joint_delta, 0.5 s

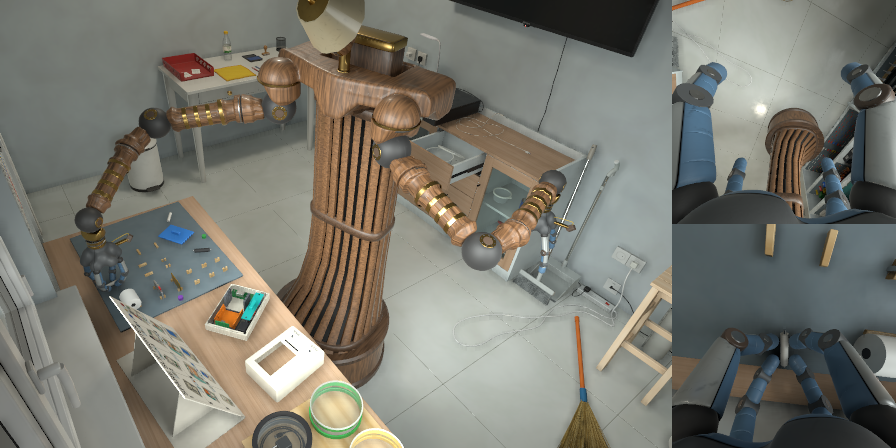R joints 48 86 -117 69 96 -63 -18, 771 -458 27, 0 0 -100, 79 62 0, 29, tips 0 -24 178, 24 0 178, 0 24 178, -24 0 178. L joints 62 76 86 115 -79 -99 53, -153 714 211, 0 0 -100, 66 75 0, 195, tips 0 110 179, 110 0 179, 0 -110 179, -110 0 179. Torso joints 343. Base. Camera 1322 837 1279, -66 -42 -62, -58 82 6

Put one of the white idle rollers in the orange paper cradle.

R499498500497499502499489t500506501i495500500m500494500r506500500 L499500500501500500500500 B500500500
